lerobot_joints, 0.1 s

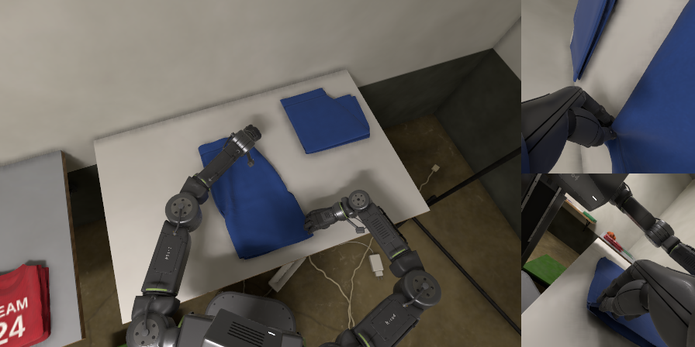R joints 77 52 -91 85 145 -79 -94, 441 -162 26, -24 35 -91, -38 83 41, 0, tips 11 38 104, 18 41 105, 3 43 106, -11 39 103, -24 40 92. L joints 84 8 -90 36 66 -48 -12, 757 117 25, 23 42 -88, -77 63 10, 0, tips 10 -37 104, 18 -42 105, 3 -39 106, -11 -38 102, -24 -40 92. Torso joints 600. Base. Camera 173 -25 1080, 39 6 -92, 17 -99 1
{"right_j1.pos": 76.6, "right_j2.pos": 51.7, "right_j3.pos": -90.6, "right_j4.pos": 85.2, "right_j5.pos": 145.3, "right_j6.pos": -79.2, "right_j7.pos": -93.5, "right_grip.pos": 0, "right_thumb_x.pos": 10.7, "right_thumb_y.pos": 38.0, "right_thumb_z.pos": 104.5, "right_index_x.pos": 18.1, "right_index_y.pos": 41.5, "right_index_z.pos": 105.3, "right_middle_x.pos": 2.7, "right_middle_y.pos": 43.4, "right_middle_z.pos": 105.7, "right_ring_x.pos": -10.8, "right_ring_y.pos": 38.9, "right_ring_z.pos": 102.7, "right_little_x.pos": -23.5, "right_little_y.pos": 40.4, "right_little_z.pos": 91.6, "left_j1.pos": 83.8, "left_j2.pos": 8.0, "left_j3.pos": -90.4, "left_j4.pos": 36.1, "left_j5.pos": 65.9, "left_j6.pos": -48.1, "left_j7.pos": -12.5, "left_grip.pos": 0, "left_thumb_x.pos": 9.7, "left_thumb_y.pos": -36.7, "left_thumb_z.pos": 104.0, "left_index_x.pos": 18.4, "left_index_y.pos": -41.8, "left_index_z.pos": 105.4, "left_middle_x.pos": 3.0, "left_middle_y.pos": -39.2, "left_middle_z.pos": 106.3, "left_ring_x.pos": -10.6, "left_ring_y.pos": -38.3, "left_ring_z.pos": 102.1, "left_little_x.pos": -23.6, "left_little_y.pos": -40.2, "left_little_z.pos": 91.9, "t1.pos": 600.4, "forward.pos": 0.0, "left.pos": 0.0, "turn_left.pos": 0.0}

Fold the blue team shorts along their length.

{"right_j1.pos": 76.9, "right_j2.pos": 51.7, "right_j3.pos": -90.8, "right_j4.pos": 85.4, "right_j5.pos": 144.8, "right_j6.pos": -79.1, "right_j7.pos": -93.0, "right_grip.pos": 0, "right_thumb_x.pos": 16.7, "right_thumb_y.pos": 68.0, "right_thumb_z.pos": 86.5, "right_index_x.pos": 16.1, "right_index_y.pos": 27.5, "right_index_z.pos": 97.3, "right_middle_x.pos": 3.7, "right_middle_y.pos": 38.4, "right_middle_z.pos": 100.7, "right_ring_x.pos": -11.8, "right_ring_y.pos": 44.9, "right_ring_z.pos": 103.7, "right_little_x.pos": -25.5, "right_little_y.pos": 46.4, "right_little_z.pos": 92.6, "left_j1.pos": 83.8, "left_j2.pos": 8.2, "left_j3.pos": -90.3, "left_j4.pos": 36.2, "left_j5.pos": 65.9, "left_j6.pos": -47.9, "left_j7.pos": -11.9, "left_grip.pos": 0, "left_thumb_x.pos": 13.7, "left_thumb_y.pos": -47.7, "left_thumb_z.pos": 99.0, "left_index_x.pos": 17.4, "left_index_y.pos": -35.8, "left_index_z.pos": 102.4, "left_middle_x.pos": 3.0, "left_middle_y.pos": -40.2, "left_middle_z.pos": 104.3, "left_ring_x.pos": -11.6, "left_ring_y.pos": -45.3, "left_ring_z.pos": 103.1, "left_little_x.pos": -25.6, "left_little_y.pos": -46.2, "left_little_z.pos": 92.9, "t1.pos": 600.4, "forward.pos": 0.0, "left.pos": 0.0, "turn_left.pos": 0.0}
